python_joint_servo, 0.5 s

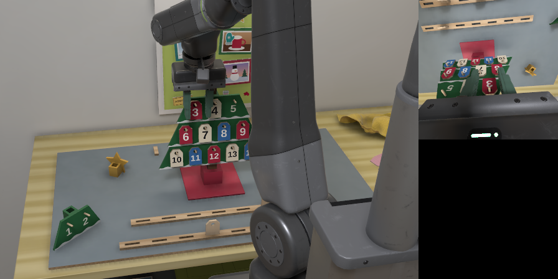R joints -21 23 94 -3 58 -158, 496 85 251, 9 -1 -100, 0 100 -1, 36. Torso joints 504. Base. Camera -545 274 838, 83 -17 -53, -19 -98 1
arm.servo_j([-0.358, 0.397, 1.649, -0.045, 1.010, -2.763])
arm.gripper.move(0.036)
torso.move(0.504)
base.move(0.000, 0.000, 0.000)

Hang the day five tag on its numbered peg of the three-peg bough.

arm.servo_j([-0.393, 0.451, 1.890, 0.027, 0.852, -2.773])
arm.gripper.move(0.042)
